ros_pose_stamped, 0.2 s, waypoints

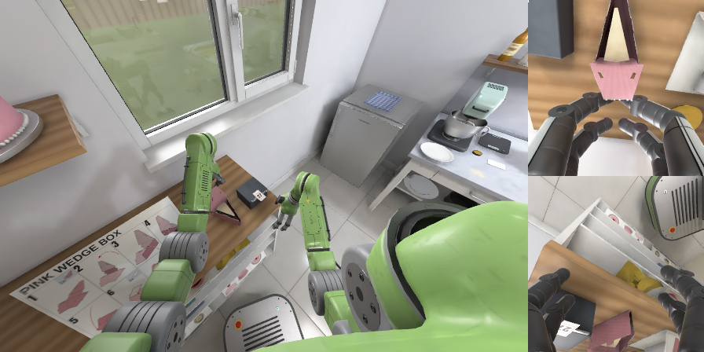R 440 -206 939, 13 28 -95, -91 41 0, 105, tips 18 -61 147, 18 60 147, -18 60 147, -18 -61 147. L 612 57 1047, 14 10 -98, -56 83 1, 4, tips 18 11 147, 18 -10 147, -18 -11 147, -18 11 146. Base. Camera 108 -24 1661, 61 -20 -77, -31 -95 0
right_pose: {position: {x: 0.4396, y: -0.2057, z: 0.9386}, orientation: {x: -0.536, y: 0.829, z: 0.085, w: 0.132}}
right_gripper: {position: 0.1046}
right_thumb: {thumb_x: 0.0181, thumb_y: -0.0608, thumb_z: 0.1467}
right_index: {index_x: 0.0184, index_y: 0.0598, index_z: 0.1470}
right_middle: {middle_x: -0.0184, middle_y: 0.0604, middle_z: 0.1466}
right_ring: {ring_x: -0.0184, ring_y: -0.0607, ring_z: 0.1468}
left_pose: {position: {x: 0.6115, y: 0.0574, z: 1.0466}, orientation: {x: -0.292, y: 0.952, z: 0.029, w: 0.082}}
left_gripper: {position: 0.0044}
left_thumb: {thumb_x: 0.0184, thumb_y: 0.0108, thumb_z: 0.1466}
left_index: {index_x: 0.0184, index_y: -0.0096, index_z: 0.1466}
left_middle: {middle_x: -0.0184, middle_y: -0.0111, middle_z: 0.1466}
left_ring: {ring_x: -0.0184, ring_y: 0.0109, ring_z: 0.1464}
base: {forward: 0.0000, left: 0.0000, turn_left: 0.000}

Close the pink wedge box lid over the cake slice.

right_pose: {position: {x: 0.4398, y: -0.2054, z: 0.9392}, orientation: {x: -0.531, y: 0.833, z: 0.084, w: 0.133}}
right_gripper: {position: 0.1048}
right_thumb: {thumb_x: 0.0181, thumb_y: -0.0615, thumb_z: 0.1466}
right_index: {index_x: 0.0184, index_y: 0.0603, index_z: 0.1465}
right_middle: {middle_x: -0.0184, middle_y: 0.0608, middle_z: 0.1466}
right_ring: {ring_x: -0.0184, ring_y: -0.0617, ring_z: 0.1468}
left_pose: {position: {x: 0.5864, y: 0.0445, z: 1.0466}, orientation: {x: -0.292, y: 0.952, z: 0.027, w: 0.082}}
left_gripper: {position: 0.0061}
left_thumb: {thumb_x: 0.0184, thumb_y: 0.0115, thumb_z: 0.1470}
left_index: {index_x: 0.0184, index_y: -0.0107, index_z: 0.1473}
left_middle: {middle_x: -0.0184, middle_y: -0.0114, middle_z: 0.1470}
left_ring: {ring_x: -0.0184, ring_y: 0.0113, ring_z: 0.1468}
base: {forward: 0.0007, left: 0.0003, turn_left: -0.001}
